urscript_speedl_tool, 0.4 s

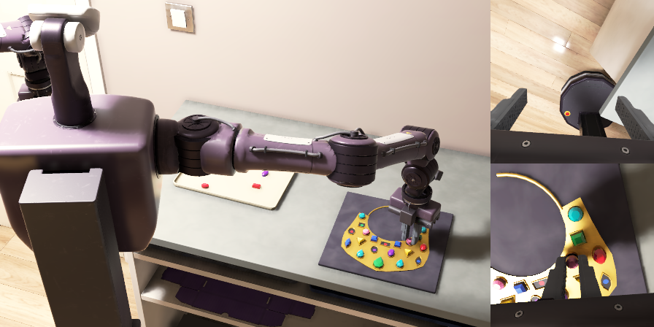R 360 1287 1298, 0 100 0, 80 0 -60, 14. L -543 1120 1566, 0 100 0, 100 0 0, 110. Base. Camera 1320, -2 63 78, 100 3 0

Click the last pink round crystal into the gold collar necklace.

speedl(in_tool([0.000, -0.001, 0.016, 0.01, 0.00, 0.02]), a=5) # right
rq_move(255) # right
speedl(in_tool([0.000, 0.000, 0.000, 0.00, 0.00, 0.00]), a=5) # left
rq_move(0) # left
set_base([0.000, 0.000, 0.000])
